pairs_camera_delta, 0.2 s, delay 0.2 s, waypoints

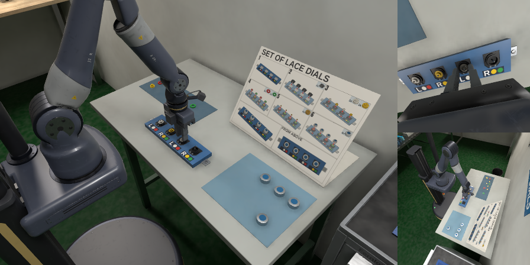R -59 8 1014, 6 75 66, 64 47 -60, 24. Base. Camera 710, -6 -75 -65

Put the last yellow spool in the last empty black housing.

position x=-41 y=-79 z=+64 rotation rx=+0.2 ry=-0.2 rz=-0.2 | base forward=+1 left=+0 turn_left=+0.0
